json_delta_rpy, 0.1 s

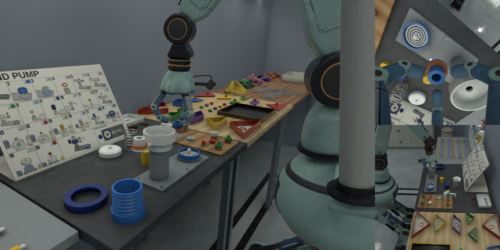R 327 105 143, 2 0 -100, -8 100 0, 44, tips 0 -30 133, 26 15 133, -26 15 133. Base. Camera -79 701 376, 50 -81 -31, -84 -54 4

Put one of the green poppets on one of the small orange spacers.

{"arm": {"position": {"x": -0.2, "y": -0.1, "z": 6.3}, "grip": 0.32}}
